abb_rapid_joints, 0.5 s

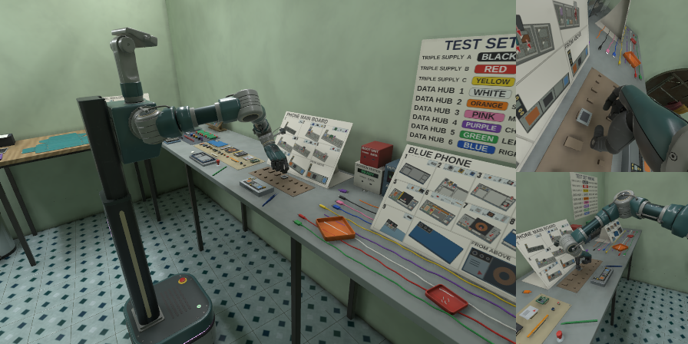R joints 101 28 -128 84 -98 91 -31, 579 -232 37, 2 -2 -100, -7 -100 2, 19, tips 17 23 106, 17 70 107, 6 43 74, -10 40 66, -22 39 60. Torso joints 692. Base. Camera -192 -1189 565, 51 76 -39, 82 -58 -5
MoveAbsJ [101.2,28.4,-128.0,83.8,-98.2,90.7,-31.2], vmax, fine, tool0;
g_MoveTo 19.0;
Set_thumb [17.2,22.8,106.2];
Set_index [17.1,70.2,107.2];
Set_middle [6.2,43.3,74.4];
Set_ring [-9.9,40.2,66.4];
Set_little [-21.7,38.9,59.8];
Set_torso [691.9];
Set_base [0.0,0.0,0.0];

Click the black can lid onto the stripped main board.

MoveAbsJ [99.0,26.6,-127.8,79.0,-98.6,89.3,-33.1], vmax, fine, tool0;
g_MoveTo 18.7;
Set_thumb [17.3,22.7,106.2];
Set_index [17.1,70.5,107.2];
Set_middle [6.2,43.4,74.8];
Set_ring [-9.2,40.2,66.0];
Set_little [-21.5,39.0,59.9];
Set_base [0.0,-0.1,0.0];
